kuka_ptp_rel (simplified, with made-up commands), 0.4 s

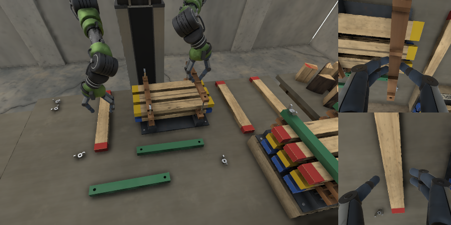R joints -13 -16 94 -39 -90 -72, 334 -233 66, -1 0 -100, 1 100 0, 65, tips 0 -42 146, 12 40 147, -12 41 147. L joints -22 -24 119 -39 -103 -72, 318 203 179, 12 -2 -99, 0 100 -2, 19, tips 0 18 145, 12 -18 146, -12 -18 146. Torso joints 825. Base. Camera 888 -41 629, -64 14 -75, 19 98 3

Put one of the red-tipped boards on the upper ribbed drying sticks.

R: PTP_REL {A1 0.15, A2 1.92, A3 -7.39, A4 -0.25, A5 4.37, A6 3.32}
R: GRIP(42.4)
R: SET_thumb({thumb_x 0.0, thumb_y 12.3, thumb_z 0.0})
R: SET_index({index_x 0.0, index_y -12.4, index_z 0.0})
R: SET_middle({middle_x 0.0, middle_y -12.4, middle_z 0.0})
L: PTP_REL {A1 0.01, A2 0.65, A3 -7.63, A4 0.68, A5 5.49, A6 4.40}
L: GRIP(3.5)
